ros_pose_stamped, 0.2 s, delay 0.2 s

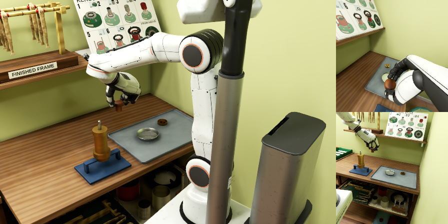R 595 -140 272, 39 -10 -92, -19 -98 3, 36, tips 21 38 176, 33 95 178, 8 97 178, -15 61 79, -31 59 72. Base. Camera -371 759 923, 54 -69 -47, -78 -62 2
pose: {position: {x: 0.5948, y: -0.1402, z: 0.2715}, orientation: {x: 0.974, y: -0.090, z: 0.203, w: 0.032}}
gripper: {position: 0.0361}
thumb: {thumb_x: 0.0209, thumb_y: 0.0382, thumb_z: 0.1758}
index: {index_x: 0.0334, index_y: 0.0946, index_z: 0.1779}
middle: {middle_x: 0.0083, middle_y: 0.0967, middle_z: 0.1776}
ring: {ring_x: -0.0148, ring_y: 0.0606, ring_z: 0.0794}
little: {little_x: -0.0311, little_y: 0.0591, little_z: 0.0721}
base: {forward: 0.0000, left: 0.0000, turn_left: 0.000}

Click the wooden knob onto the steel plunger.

pose: {position: {x: 0.5890, y: -0.0488, z: 0.2883}, orientation: {x: 0.979, y: -0.001, z: 0.202, w: 0.008}}
gripper: {position: 0.0213}
thumb: {thumb_x: 0.0218, thumb_y: 0.0582, thumb_z: 0.1702}
index: {index_x: 0.0318, index_y: 0.0847, index_z: 0.1755}
middle: {middle_x: 0.0086, middle_y: 0.0857, middle_z: 0.1740}
ring: {ring_x: -0.0147, ring_y: 0.0608, ring_z: 0.0794}
little: {little_x: -0.0304, little_y: 0.0591, little_z: 0.0721}
